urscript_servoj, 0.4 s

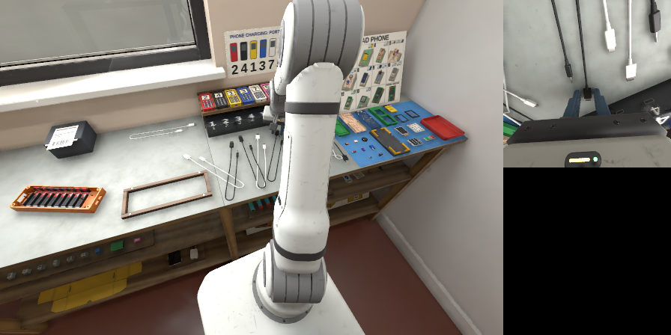R joints 24 24 110 -6 31 16, 555 -234 19, 21 -16 -96, 58 82 0, 25. Torso joints 325. Base. Camera -6 120 572, 59 -25 -77, -39 -92 0
servoj([0.4194, 0.4210, 1.9219, -0.1095, 0.5388, 0.2845])
rq_move(198)
set_torso([0.325])
set_base([0.000, 0.000, 0.0000])

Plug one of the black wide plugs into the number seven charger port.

servoj([0.4197, 0.4304, 1.9256, -0.1117, 0.5240, 0.2868])
rq_move(255)
